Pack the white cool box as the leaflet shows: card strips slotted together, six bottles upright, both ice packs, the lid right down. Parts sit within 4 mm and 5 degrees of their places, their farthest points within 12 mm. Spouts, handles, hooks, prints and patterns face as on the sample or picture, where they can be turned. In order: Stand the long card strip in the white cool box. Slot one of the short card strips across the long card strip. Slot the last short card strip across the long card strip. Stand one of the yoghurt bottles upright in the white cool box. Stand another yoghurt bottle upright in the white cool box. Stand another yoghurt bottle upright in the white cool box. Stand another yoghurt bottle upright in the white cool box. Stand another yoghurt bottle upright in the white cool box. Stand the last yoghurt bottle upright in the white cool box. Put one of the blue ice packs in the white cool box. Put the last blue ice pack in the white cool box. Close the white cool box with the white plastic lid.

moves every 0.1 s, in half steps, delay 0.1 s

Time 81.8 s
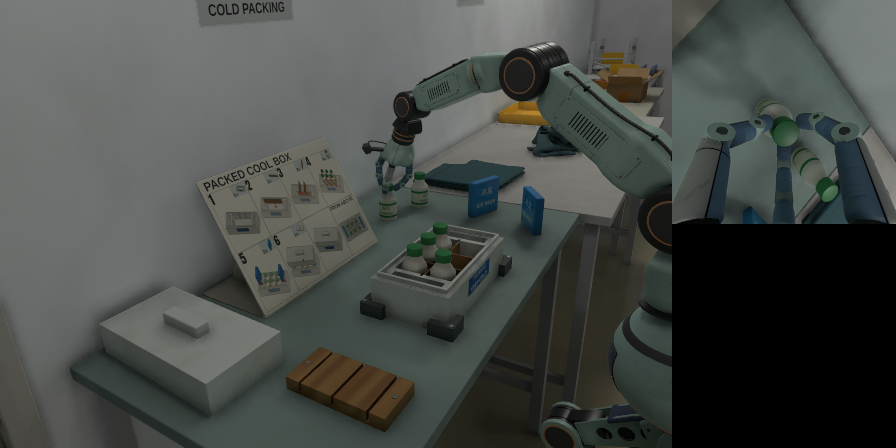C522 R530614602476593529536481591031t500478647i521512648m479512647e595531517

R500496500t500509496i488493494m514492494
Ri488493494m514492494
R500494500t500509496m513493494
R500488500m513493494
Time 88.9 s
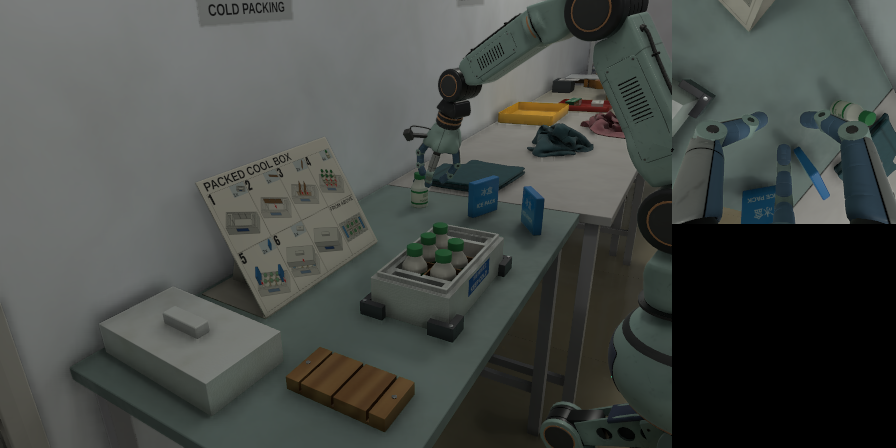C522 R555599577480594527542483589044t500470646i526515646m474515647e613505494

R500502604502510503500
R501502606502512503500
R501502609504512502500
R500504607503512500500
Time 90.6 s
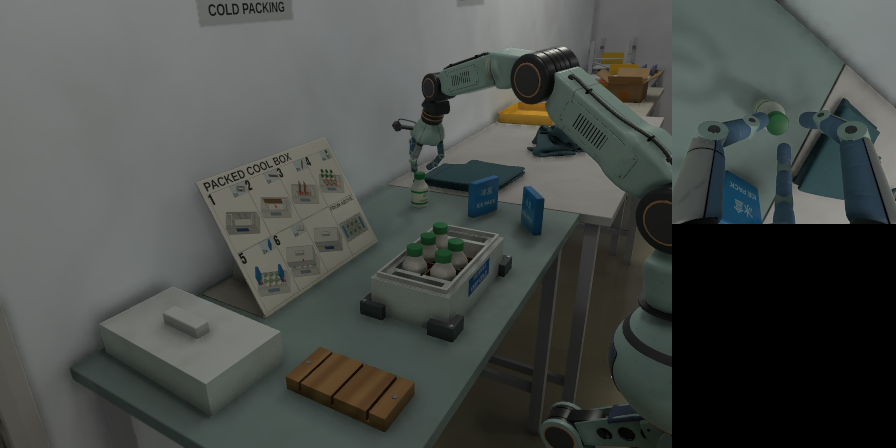C522 R555607624484593534559482579038t500473646i524513646m477513646e604535526

R500534500
R500524500
Rt500499500
Rm499500500
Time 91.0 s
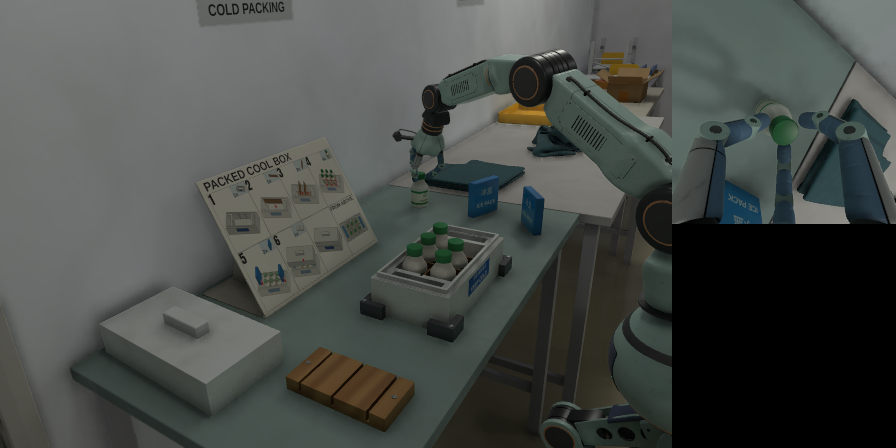C522 R555614624484593534559482579039t500473646i524514647m477514647e604536527

R499500498
hold
R500500500t500504500i495497500m505497500
hold
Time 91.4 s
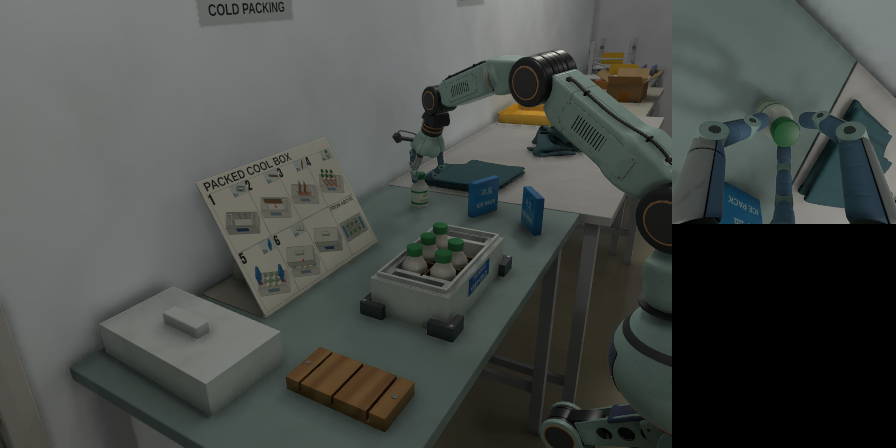C522 R555614624484593534559482579040t500472646i524514647m476514647e604536527

R500498500t500504501i495497500m505497500
R500498500t500504500i500500499m505497499
R500498500t500505500i500500499m501500499
R500498500t500503499i495497498m505498498
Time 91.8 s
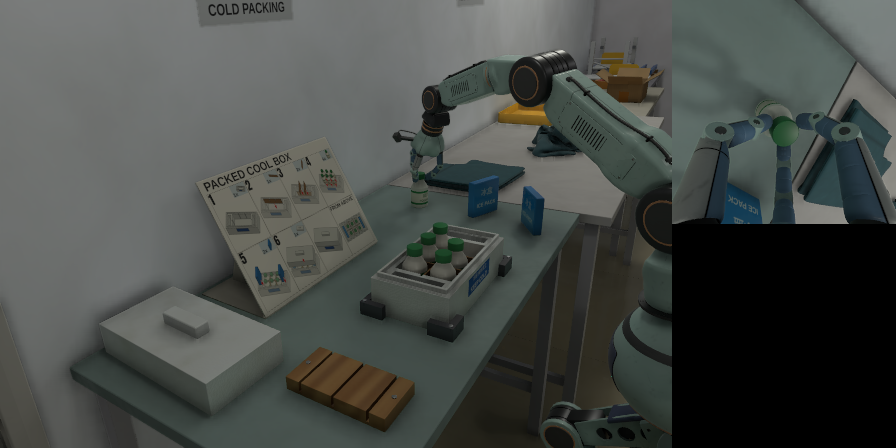C522 R555614624484593534559482579031t500477647i521512647m480511647e604536527

R500496500t500506497i488493495m511494495
Rt500509496i485491494m514491493
R500494500i487493495
R500488500t500510496m514493494
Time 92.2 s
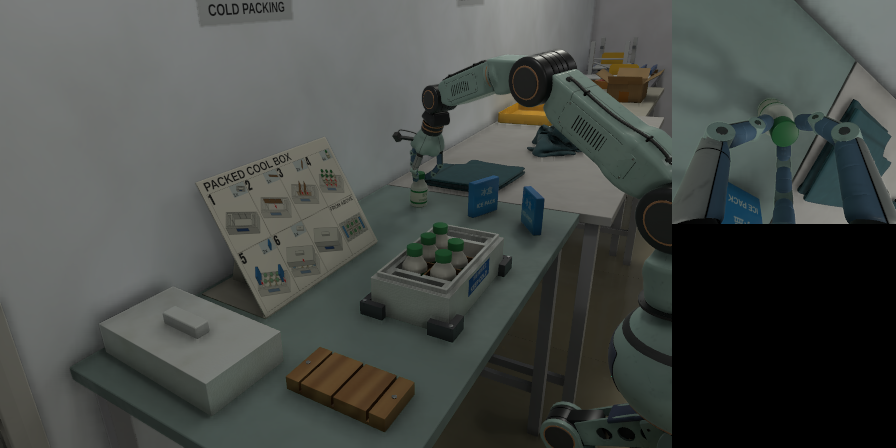C522 R555614624484593534559482579028t500478647i520511646m481510647e604536527

R502480493
R507470470499496498500i487493494m515493493
R513460440499490498500t500511495i486493494m516492493
R520458416497488500500t500513494i484492492m517491491
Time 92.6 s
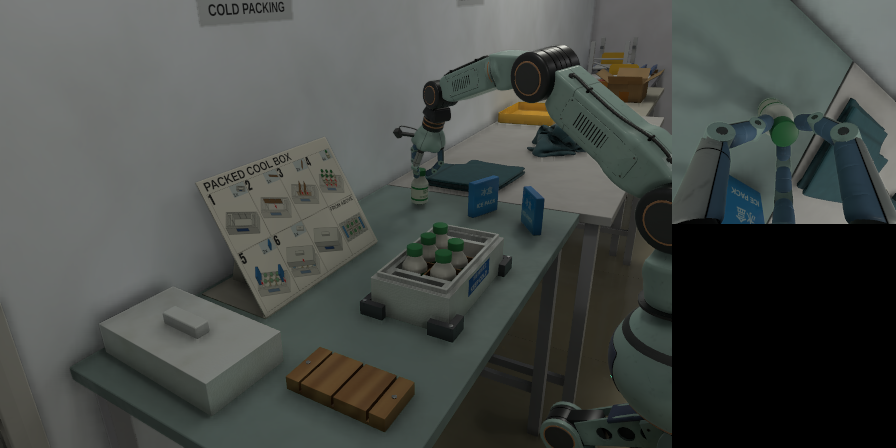C522 R556610622484593533558482580028t500478647i519511646m481510647e605532524

R523466403497488500500m518491491
R524472398499486498500i484491492
R522476399498486497500
R523476396496488498500
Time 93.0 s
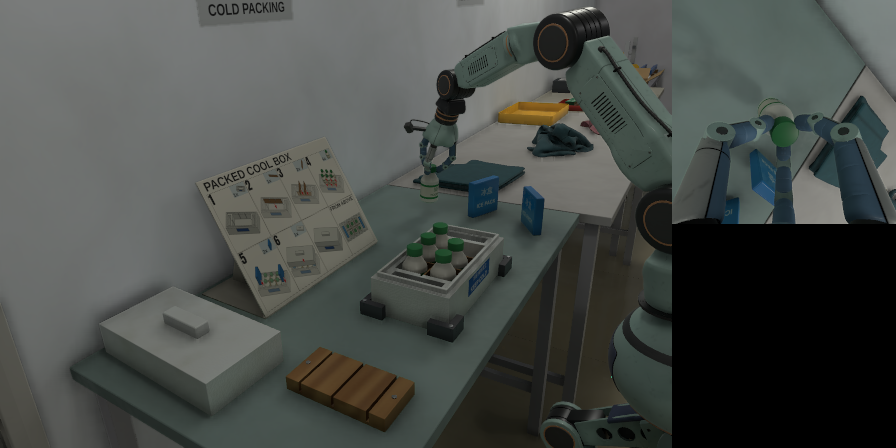C522 R561602602481593532550482585027t500478646i519511646m481510647e610515509

R521476397496488498500
R519476394496488498500
R514478395496488498500
R511478394496488498500
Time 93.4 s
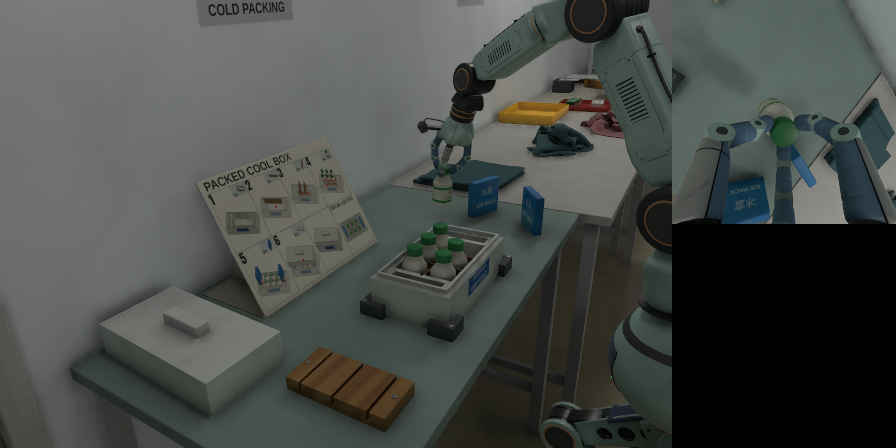C522 R566597577479594528540482590027t500478646i519511646m481511647e619500488

R507478395497488500500
R504478398499488498500
R499478398498488497500
R495476396496488498500
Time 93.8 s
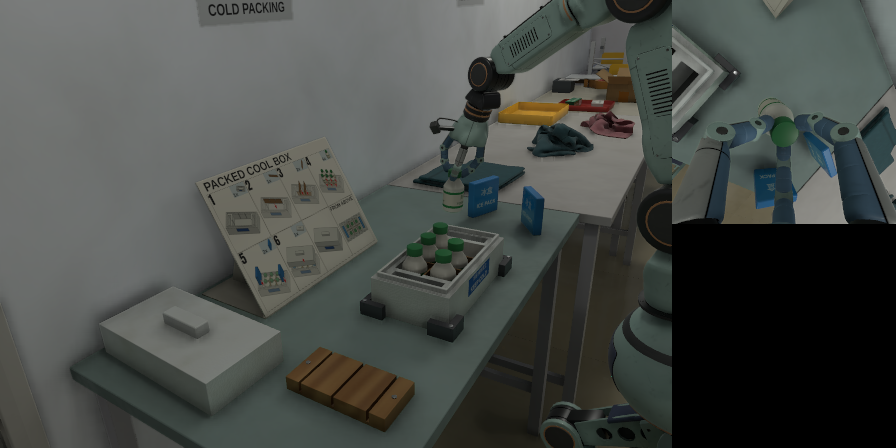C522 R567592554477594526532482593027t500478646i519511646m481511647e628494471

R494478398496488498500
R491478397496488498500
R489478398497488500500
R487482395497486500500
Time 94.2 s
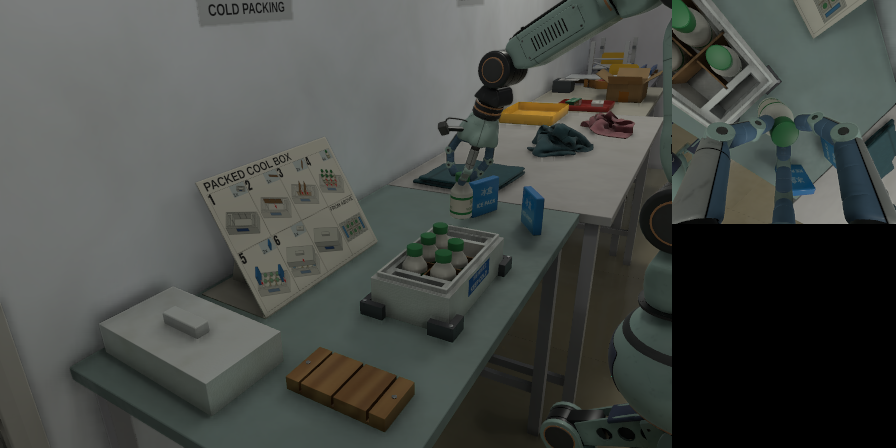C522 R566587531476595522523483596027t500478646i519511646m481511647e640492460

R487488398496486498500
R489500404496486498500
R489510421497488500500
R492518452497492500500
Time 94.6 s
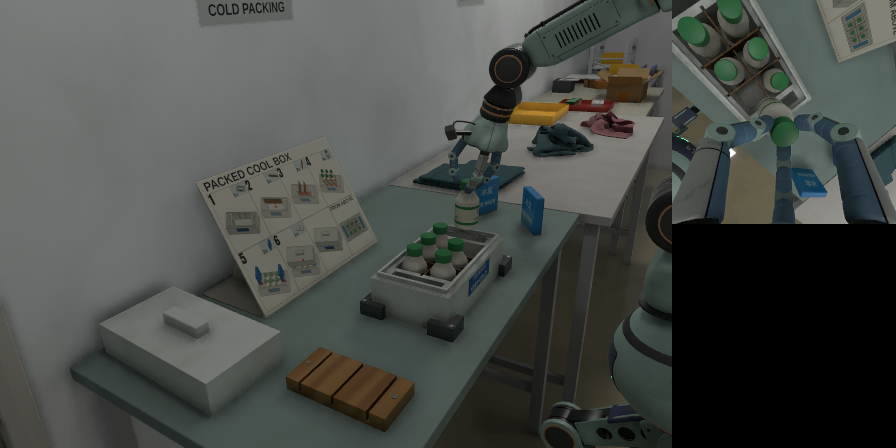C522 R564586512475595519514484598027t500478646i519511646m481511647e649492458

R495522476497494500500
R500516493
hold
hold
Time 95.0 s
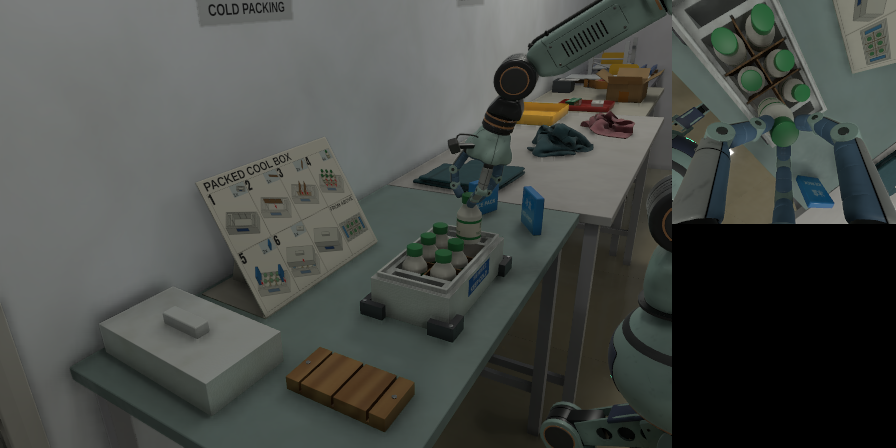C522 R563590505475595517510485598027t500478646i519511646m481511647e650492459

R498498501
hold
hold
R500508500
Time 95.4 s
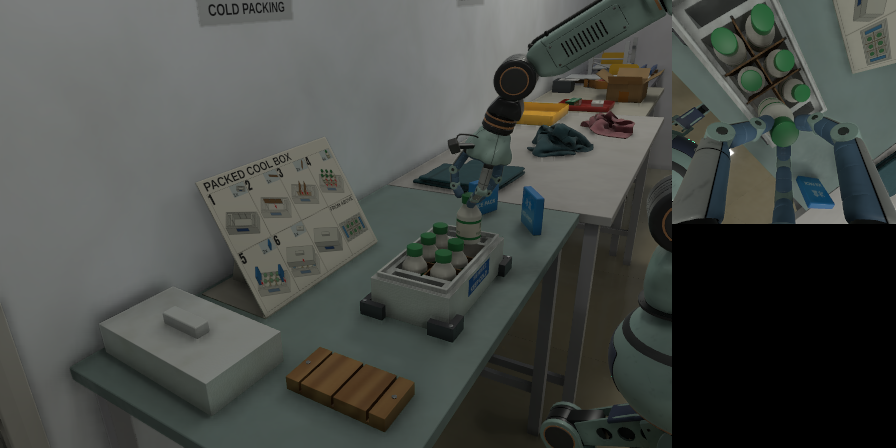C522 R563590505475595517510485598027t500478646i519511646m481511647e650492459

R498520501498500501500
R498528501
R498534501i484492493m518490490
R500544500
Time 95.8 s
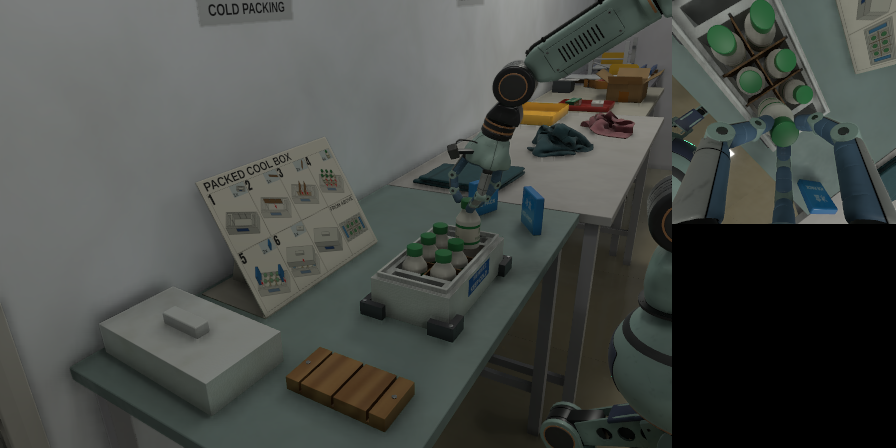C522 R563594505474595516510486598027t500479646i519511646m481511647e648492460

R499550498
R500550497
R502548499
R500536500
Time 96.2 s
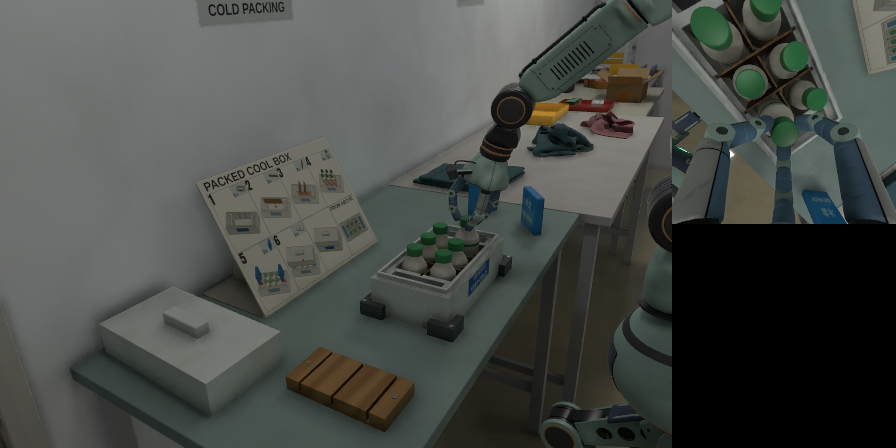C522 R563604505475595516510486598027t500478646i519511646m481510647e642492463

R500524500
R500510500
hold
R500502500
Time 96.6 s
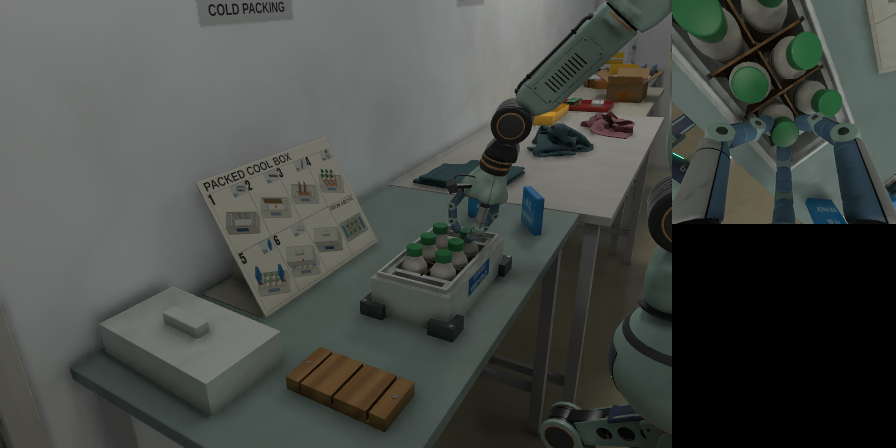C522 R563610505474595517510486598027t500479646i519511646m481510646e638492465

hold
Rt500510496i488494495m514492494
Rt500503499i496498499m505497498
Rt500499500i501500500m499500500
R500500500t500497500i502502500m497501500
R500498500t500495500i504503500m496502500
R500488500t500493500i506504500m494504500
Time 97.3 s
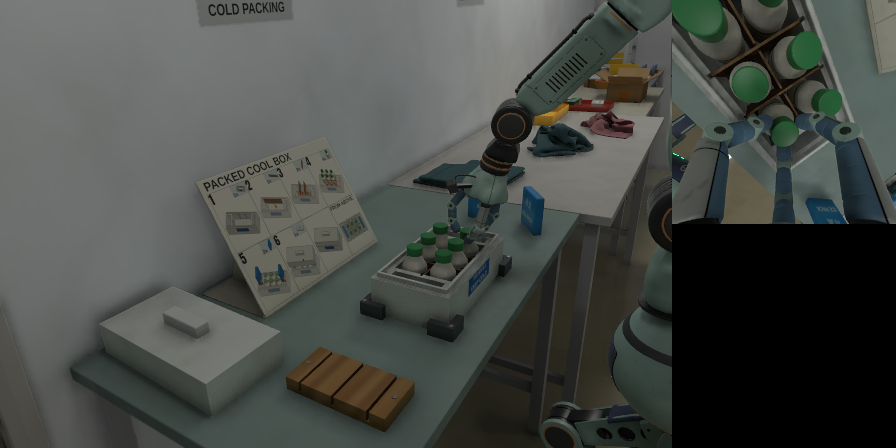C522 R563610505474595517510486598032t500476646i521512647m479512647e638492465

R501478502500502500500t500495500i504502500
R507466510500508500500m497502500
R516460518498518501500m499501500
R529468533497528502500
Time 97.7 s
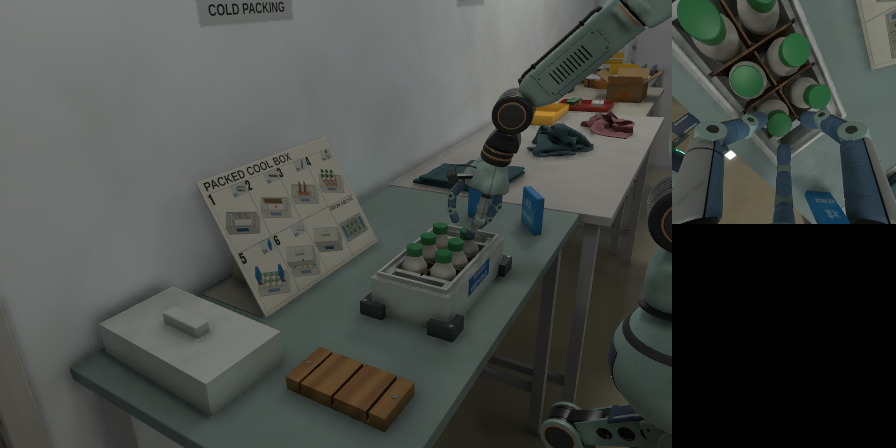C522 R564604506475595517514486598044t500470647i526515647m474515647e641492463

R542482546496534501500
R548492554496536501500
R552496556496538501500
R554498557496538501500
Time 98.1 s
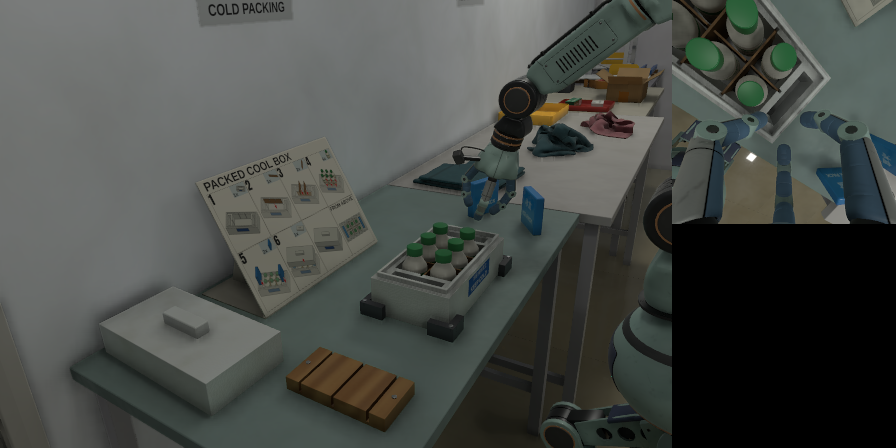C522 R575600518479596520542491590044t500470646i526515647m474515647e643492458

R555500561497538500500
R556502563497536500500
R558502564496536501500
R556502563496538501500
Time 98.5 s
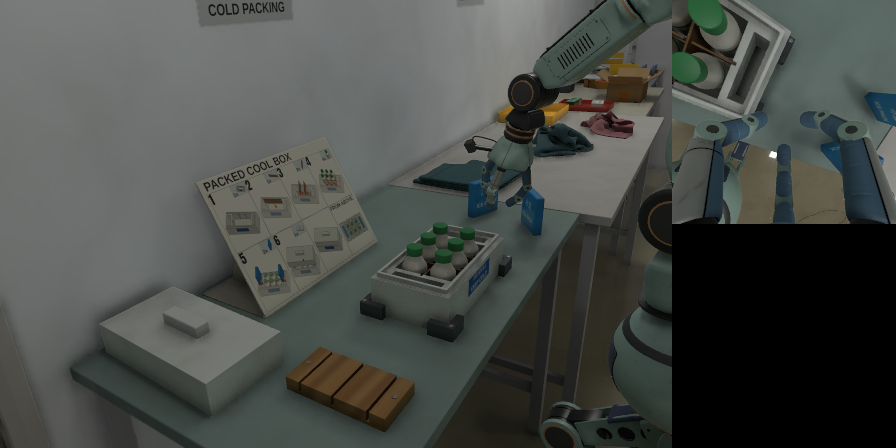C522 R585600530483596522563494578044t500470646i526515647m474515647e640492457

R555504561496538498500
R556504563496538498500
R556504563497536500500
R556504563497536500500
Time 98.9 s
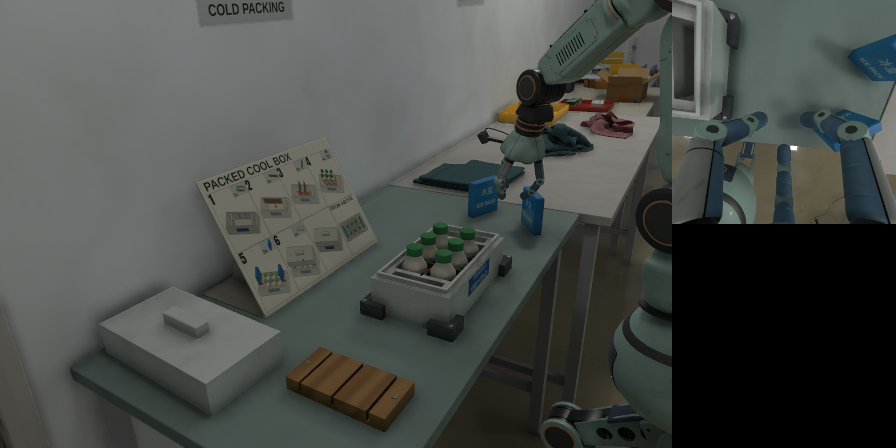C522 R599601546489597522584497554044t500470646i526515647m474515647e632493464

R555504561496536501500
R554504562496538501500
R552506561497538500500
R554508560497538500500
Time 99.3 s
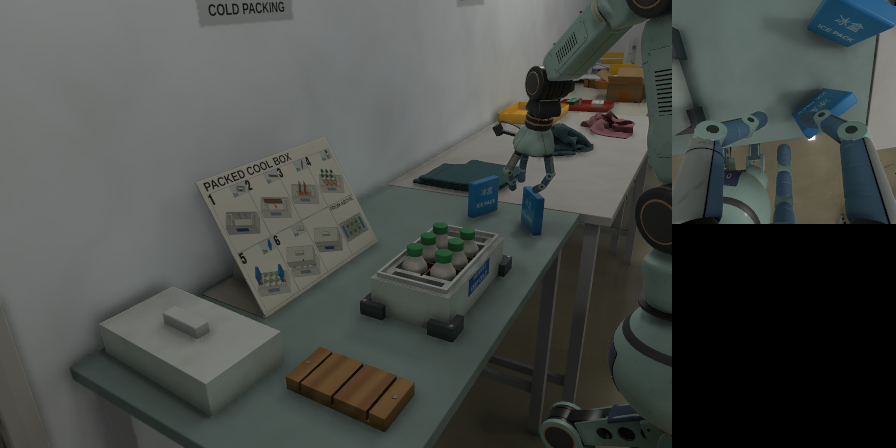C522 R610602558494598520595499532044t500470646i526515647m474515647e629494471

R549510556497536500500
R545514551497534500500
R534518539497528500500
R521518525498520501500
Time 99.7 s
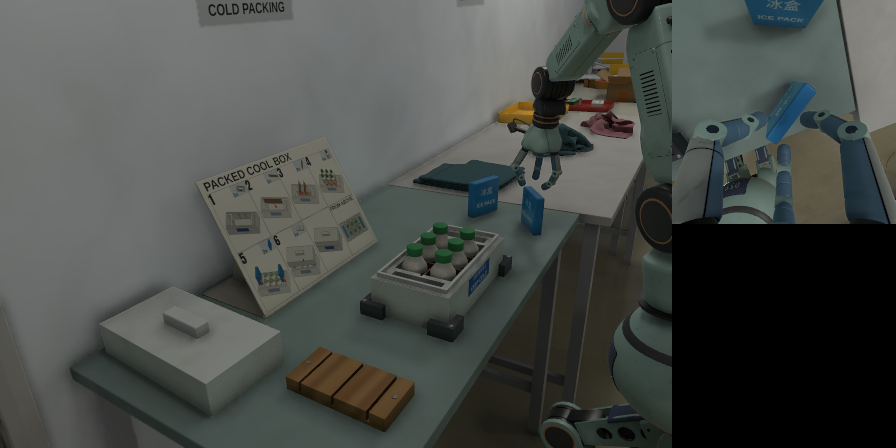C522 R620605570498598518600500506044t500470646i526515647m474515647e628497483

R511518512500512500500
hold
R499502498500502500500
hold
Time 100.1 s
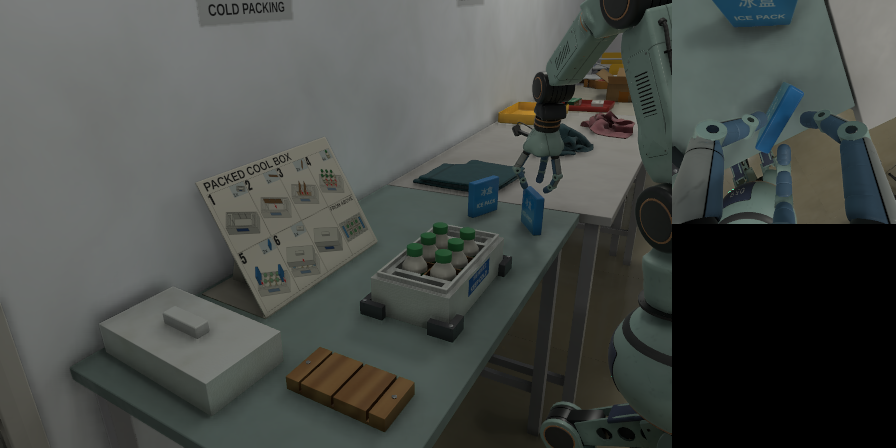C522 R623608572500598517600501498044t500470646i526515647m474515647e628498488

hold
R501508502
R501518502499498498500
R500530500
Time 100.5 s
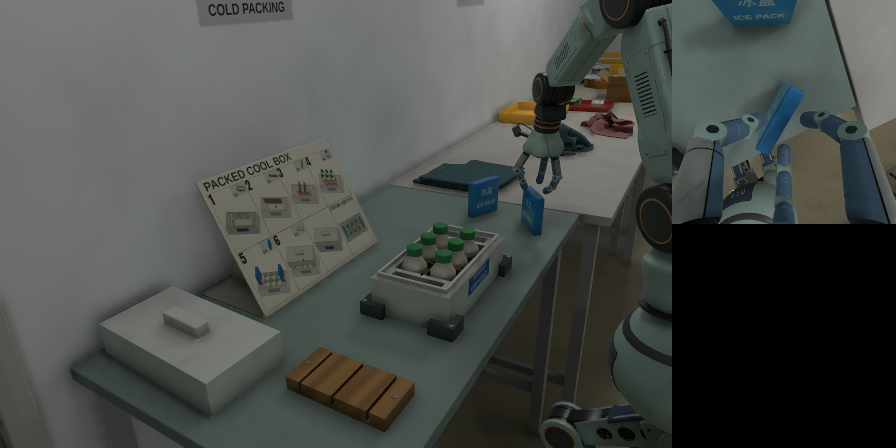C522 R623609572500599517600500498044t500470646i526515647m474515647e627499489

R500536500
R500530500
R500522500
R500512500
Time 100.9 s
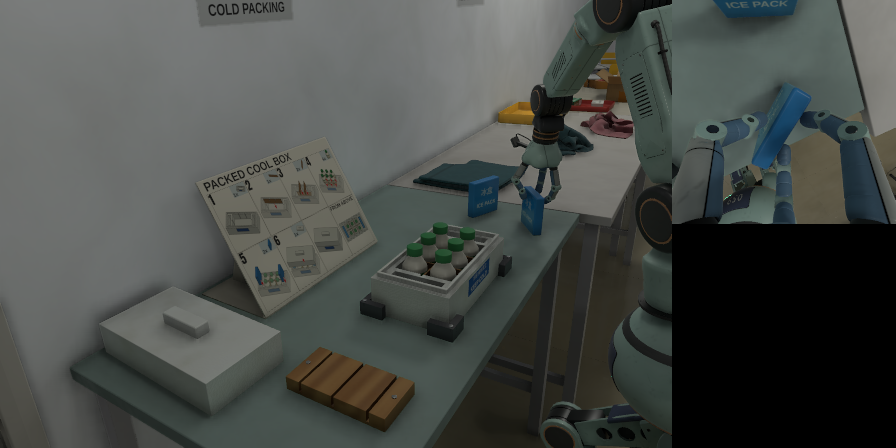C522 R623616572500599517600500499044t500470646i526515647m474515647e627500492

hold
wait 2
Rt500505500i496498500m505497500
hold
Rt500505500i496498500m505497500
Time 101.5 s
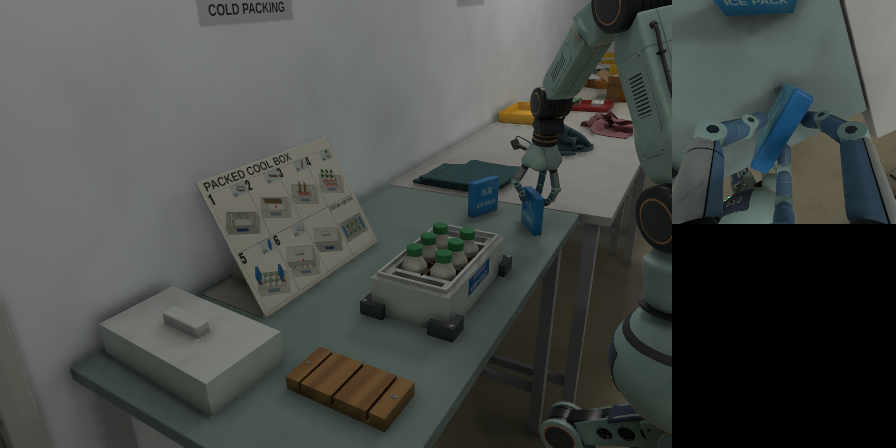C522 R623617572500599517600500499042t500471646i525514647m475515647e627500493

Rt500505500i496497500m505497500
Rt500505500i496497500m505497499
Rt500499500i498499500m506497499
R500500500i500500499m506496499
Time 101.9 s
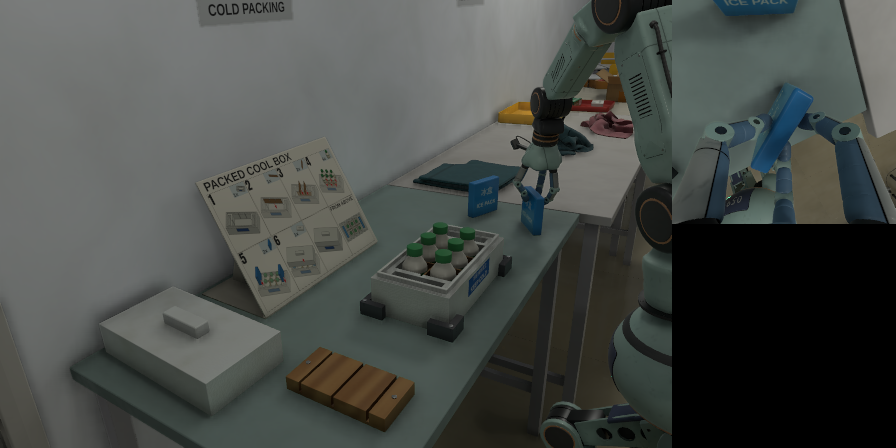C522 R623616572500599517600500499032t500476647i521512647m479512647e627500493

Rm506496499
Rm506496499
Rm506496499
Rm506496499
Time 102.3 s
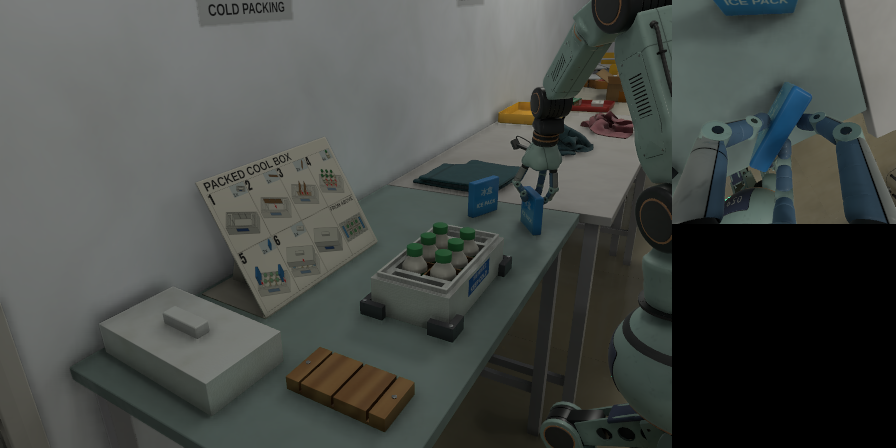C522 R623616572500599517600500499031t500473647i521512646m483510648e627500493

Rm507496499
Rm507495498
Rm508495498
Rm508495498
